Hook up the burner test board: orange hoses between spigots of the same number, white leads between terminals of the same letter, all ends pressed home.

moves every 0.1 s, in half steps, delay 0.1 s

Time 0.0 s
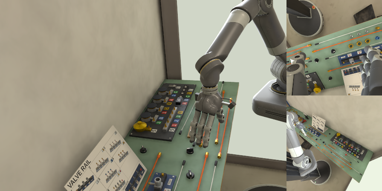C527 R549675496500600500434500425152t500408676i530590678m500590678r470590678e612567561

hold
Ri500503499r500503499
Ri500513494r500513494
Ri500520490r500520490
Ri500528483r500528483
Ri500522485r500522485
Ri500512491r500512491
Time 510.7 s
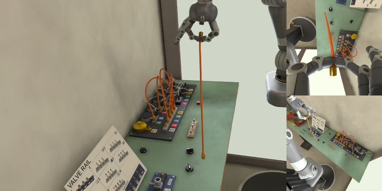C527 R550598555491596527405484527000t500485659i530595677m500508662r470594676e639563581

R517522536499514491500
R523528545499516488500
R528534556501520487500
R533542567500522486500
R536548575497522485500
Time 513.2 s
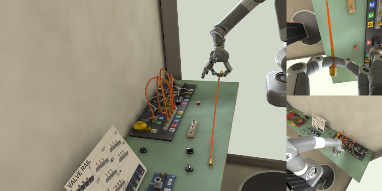C527 R595694657497600501415497553000t500485659i530595677m500508662r470594676e651558609

R523588555494496516500
R518578548493496514500e436530555
R515574543492496513500e443534565
R514576542493496512500e457538580
R515578540493496514500e472542591
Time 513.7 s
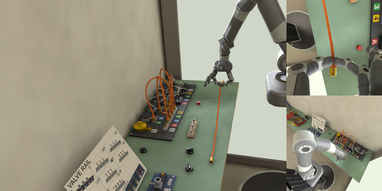C527 R600717671486599494414491551000t500485659i530595677m500508662r470594676e634567626

R513580537493496514500e483548603
R511584534493496514500e493554611
R509584530493496514500e505560610
R505578525492498513500
R503566522493498512500
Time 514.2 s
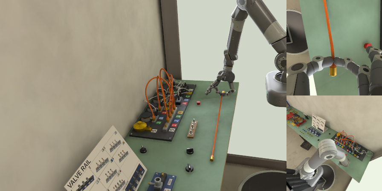C527 R604740680475596486414485549000t500485659i530595677m500508662r470594676e632582654

R502556518495498511500
R503544515496498508500
R502530511499498506500
R502518506501498504500t500527479i500499500m500460464r500499500
R501508502t500524482i500496501m500464469r500495502
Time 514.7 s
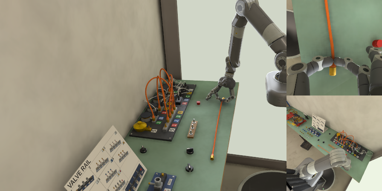C527 R605751683469593482414481548000t500485659i530594677m500508662r470594676e636592667

Rt500521485i500493503m500467474r500492503
Rt500518488i500493503m500472479r500491503
Rt500515490i500496501m500476484r500497501
Ri500502499r500503499
Ri500505498r500506498
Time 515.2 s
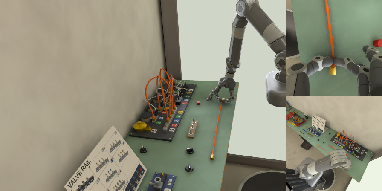C527 R605752683469593482414481548001t500484659i530587679m500508662r470587679e636593668

hold
Rt500513492i500507497m500480486r500507497
Rt500501497i500517492m500496493r500516492
Rt500489499i500522488m500514497r500527484
Rt500484499i500521487m500521498r500520488
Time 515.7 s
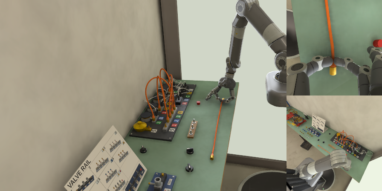C527 R605752683469593482414481548004t500483658i530605671m500510659r470605671e636593668

Rt500483500i500516489m500523500r500516489
Rt500490500i500513490m500512501r500510492
Rt500496500r500508494
hold
Rm500499500
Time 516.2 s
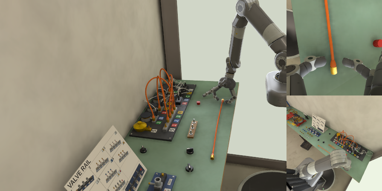C527 R605752683469593482414481548039t500468658i530624658m500530660r470625657e636593668

hold
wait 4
R500492500
R500476500
R498456497
R496436493499502498500
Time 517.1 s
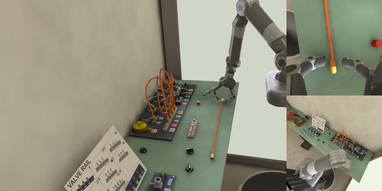C527 R605748683469593482414481548038t500468658i530624657m500529660r470625657e636588664

R486426473496506498500
R472422444492512496500
R459426422487520492500
R451432405481530489500
R448444398477538487500
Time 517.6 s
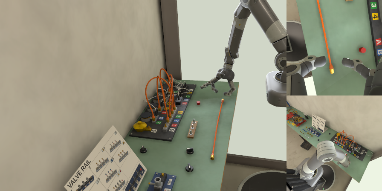C527 R598727669471593480421488560038t500468658i530624657m500529660r470625657e635573641

R453460394473544482500
R459476393473548477500
R463488399474550476500
R468496406474550476500
R471500414477552477500
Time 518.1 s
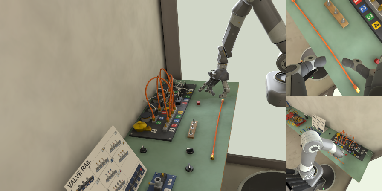C527 R586719640477592469456518588038t500468658i530624657m500529660r470625657e630568624

R474502419479552476500
R475500420479552473500
R474500423482552474500
R477500426485552474500
R478498428486552473500
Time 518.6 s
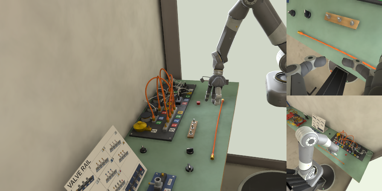C527 R579720617483591463510540591038t500468658i530624657m500529660r470625657e625569612

R478498428490552471500e485504445
R475500428493554471500
R475500428494554473500
R479500430495554472500
R479500430498554472500
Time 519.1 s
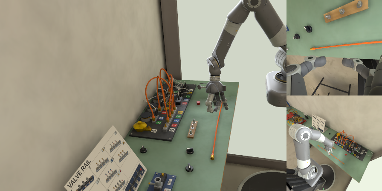C527 R572719597488592462564536568038t500468658i530624657m500529660r470625657e622570597

R478500428501556473500
R477500426502556474500
R478504425505556475500
R478510425506556477500
R479520422507556478500
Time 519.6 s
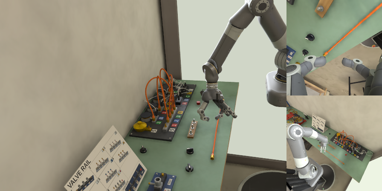C527 R567720577494595469596514524038t500468658i530624657m500529660r470625657e622573578

R479528422509556477500
R482532427508552480500
R487534434509544484500
R489532445508536490500
R492526457507528493500
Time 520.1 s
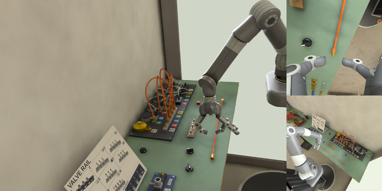C527 R562729557500598479597495477038t500468658i530624657m500529660r470625657e620584556

R494516473504518495500
R497506488
hold
hold
R502530496499496503500
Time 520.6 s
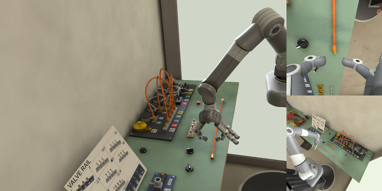C527 R561732552501598481594493466038t500468658i530624657m500529660r470625657e621587551

R503564491501494504500
R504576488502494503500
R504572488501494502500
R502562489499496503500
R500550493
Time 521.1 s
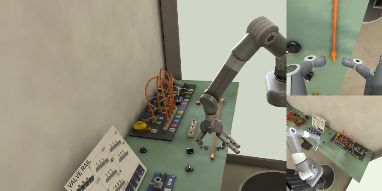C527 R561749549500598482595495471038t500468658i530624657m500529660r470625657e612598548

R499534496
R501518497
R499506498
R502504499
hold
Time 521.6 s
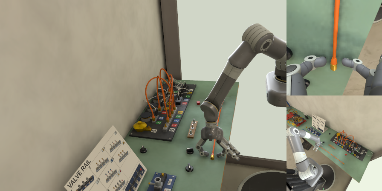C527 R561755548498598482595496471037t500469657i530624657m500529660r470625657e609601547

hold
Rt500504501m500495500
hold
hold
Rt500503500m500495500
Rm500495500
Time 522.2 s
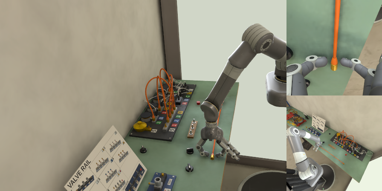C527 R561755548498598482596497471030t500472657i530624657m500525660r470625657e609601547

Rt500503500
Rt500503501m500495500
Rt500503501m500495500
Rt500503501
Rt500504500m500495500
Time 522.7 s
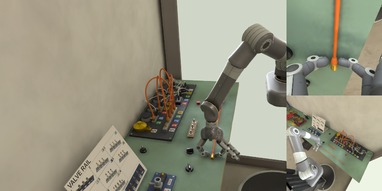C527 R561755548498598482596497471019t500475657i530624657m500518660r470625657e609601547

Rm500495500
Rt500504500m500495500
Rt500500501m500501500
Ri500499501m500498499r500499501
Rt500501500i500496504m500497498r500495504
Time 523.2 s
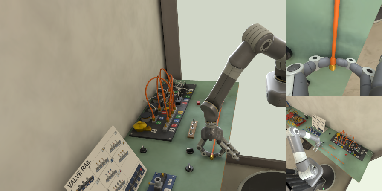C527 R561755548498598482596496471013t500478657i530624657m500514660r470625657e609601547

Ri500493506m500495498r500493506
Rt500502500i500493506r500493506
Ri500494505r500492506
hold
Ri500497502r500497502
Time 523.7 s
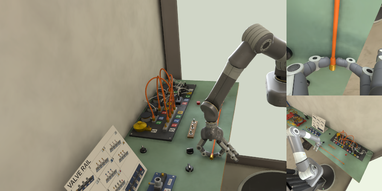C527 R561755548498598482596496471011t500478657i530616664m500513660r470615665e609601547

Rr500496503
Rr500495503
R504500499492500498500i500497502r500496503
R504496499478500500500i500496503
R501494502470502501500i500496503r500498501
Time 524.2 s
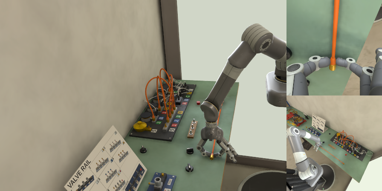C527 R561755548499597478596495471011t500478657i530613667m500513660r470609669e606600553

R499490503465502502500r500500499e457494575
R500488500465502502500e462500572
R500488500465504502500t500503499i500500499m500496499r500498501e462506572
R499488503466504504500
R499488503466504506500i500499500
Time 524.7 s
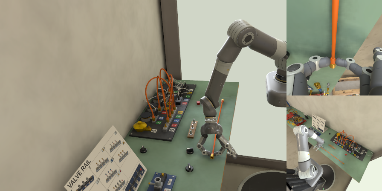C527 R561752547495586449595488471011t500479658i530609669m500512660r470607670e596600572

R500490500466504506500i500496502
R500490500467504508500
R500492500474504508500
hold
hold
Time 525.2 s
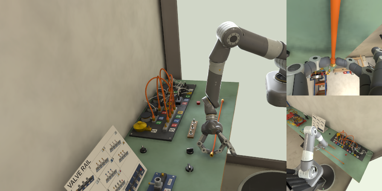C527 R561749547488569429595486471010t500479658i530605670m500513660r470605671e589605586

R500500500
hold
R499494503t500509496i500503499m500487493r500503498
R498484501t500518490i500502499m500474482r500502499
R495470496500502500500t500526483i500498501m500463469r500498501
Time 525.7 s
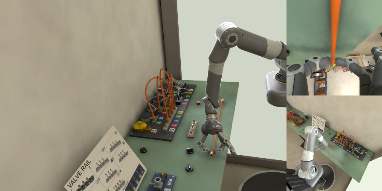C527 R561748547488569428595486471010t500479658i530607670m500512660r470606670e590604586

R490456492498504501500t500525483i500494504r500493504
R480446482503508508500t500523485i500492505m500465474r500492505
R466442468508512519500t500520487i500491504m500470478r500491504
R456442457516512528500t500517489i500492504m500474482r500491504
R449444460528512527500t500519487i500495502m500471479r500494502
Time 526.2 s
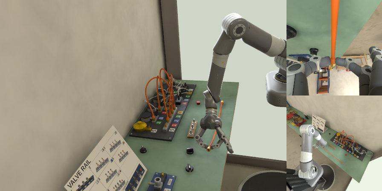C527 R554735542476570432593497464009t500480659i530598675m500512661r470597675e601591580

R448450477537512523500t500522485i500496502m500468475r500496501
R451458495542508520500t500524483i500498501m500465471r500499500
R453466510544506516500t500526481i500499500m500462467r500501500
R456472520548506514500t500527480m500461466
R460476527549504512500
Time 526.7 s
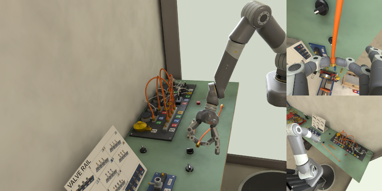C527 R540724540457582463588529463009t500480659i530593677m500512661r470594676e618579567

R462478526549500512500m500461465
R463480527548496511500
R463482527550496510500
R463482527550494510500
R464484525549490508500
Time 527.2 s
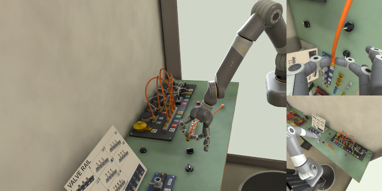C527 R530718548449586500585550483009t500480659i530594677m500512661r470594677e623580560

R465484524549488505500
R464486525548486504500
R462490526547484502500
R461492524546482500500
R461494524546482500500
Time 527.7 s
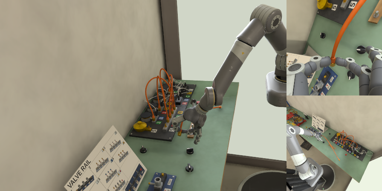C527 R520714555444577530583553519009t500480659i530594677m500512661r470594677e618586555

R459498525545480499500
R459500525543478495500
R457500526540476495500
R455500526539474493500
R453502527539474490500
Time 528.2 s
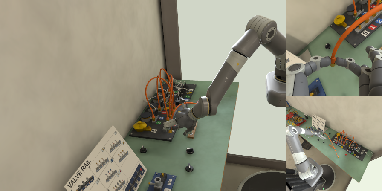C527 R508713563438564546576534555009t500480659i530594677m500512661r470594677e612596550

R453504530537474487500
R449502532536472485500
R441502538529468485500
R432504546523466487500
R434512564513472491500
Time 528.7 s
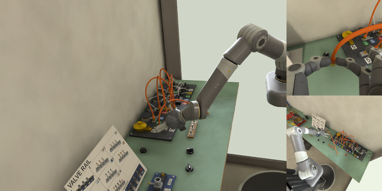C527 R492714572433557548559503580009t500480659i530594677m500512661r470594677e603602555

R443522580505484497500
R455532591
R470540595
R481542593
R486542589
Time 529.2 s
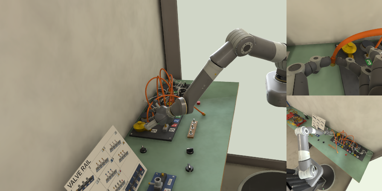C527 R479722595430556544551497586009t500480659i530594677m500512661r470594677e593611564

R494542577
R500540560
R506536542
R508528526
R506518515
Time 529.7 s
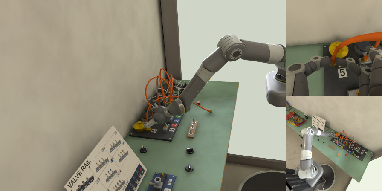C527 R478733612429556543551498586009t500480659i530594677m500512661r470594677e587617571

R503508505499498498500
hold
hold
hold
Rt500527479i500516492m500461466r500515492
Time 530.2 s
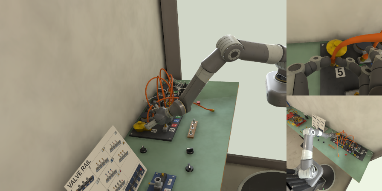C527 R479735613429557542550498587009t500480659i530594677m500512661r470594677e587617572

Ri500525485r500524485
Ri500524485r500524485
Ri500520485r500519486
Rr500512490
hold
